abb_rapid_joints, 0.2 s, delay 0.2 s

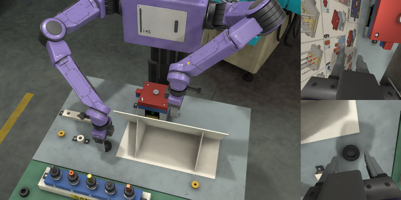R joints 94 29 53 91 -69 -65 -13, 503 -145 865, 0 0 -100, 100 0 0, 68. L joints 134 25 36 129 -56 -52 -4, 367 123 994, 0 0 -100, -100 6 0, 32. Torso joints 846. Base. Camera 1134 222 1975, -62 -17 -77, -26 97 0
T_ROB_R: MoveAbsJ [93.9,29.2,53.3,90.5,-68.7,-64.7,-13.2], vmax, fine, tool0;
T_ROB_R: g_MoveTo 67.8;
T_ROB_L: MoveAbsJ [134.3,24.9,36.4,128.8,-56.3,-51.9,-3.7], vmax, fine, tool0;
T_ROB_L: g_MoveTo 31.8;
Set_torso [846.1];
Set_base [0.0,0.0,0.0];

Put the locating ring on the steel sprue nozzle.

T_ROB_R: MoveAbsJ [90.4,27.0,52.4,86.7,-70.6,-61.5,-14.7], vmax, fine, tool0;
T_ROB_L: MoveAbsJ [134.4,24.9,36.4,128.8,-56.3,-51.9,-3.6], vmax, fine, tool0;
